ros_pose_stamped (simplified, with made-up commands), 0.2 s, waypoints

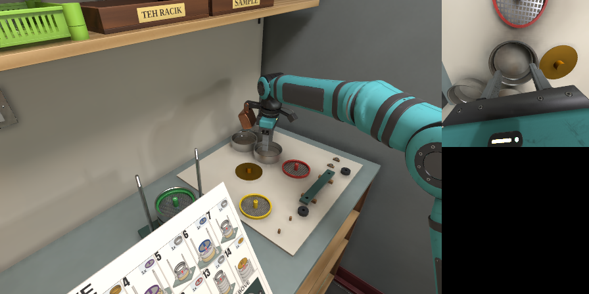R 851 -157 874, 0 1 -100, -56 83 1, 58. Base. Camera 252 413 1407, 71 -43 -56, -54 -84 -3
pose: {position: {x: 0.8513, y: -0.1570, z: 0.8736}, orientation: {x: -0.290, y: 0.957, z: 0.006, w: 0.000}}
gripper: {position: 0.0579}
base: {forward: 0.0000, left: 0.0000, turn_left: 0.000}

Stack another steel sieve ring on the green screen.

pose: {position: {x: 0.8529, y: -0.1638, z: 0.8711}, orientation: {x: -0.294, y: 0.956, z: 0.002, w: 0.001}}
